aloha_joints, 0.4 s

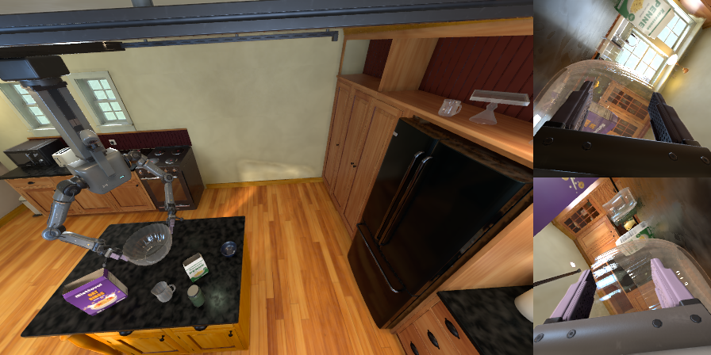R joints -10 45 -44 88 46 14 -20, 475 -340 105, 99 13 0, -5 41 -91, 74. L joints 32 23 -84 65 36 15 -13, 584 16 104, 75 -66 1, 26 31 91, 74. Torso joints 766. Base. Camera 1838 -487 1367, -40 70 -59, 89 46 -5
[0.561, 0.407, -1.471, 1.126, 0.623, 0.264, -0.221, 0.79, -0.168, 0.788, -0.765, 1.534, 0.801, 0.236, -0.342, 0.79, 0.766, 0.000, 0.000, 0.000]

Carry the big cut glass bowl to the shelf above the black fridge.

[0.584, 0.241, -1.419, 0.864, 0.591, 0.343, -0.186, 0.79, -0.060, 0.706, -0.759, 1.391, 0.734, 0.247, -0.335, 0.79, 0.766, 0.000, 0.000, 0.000]
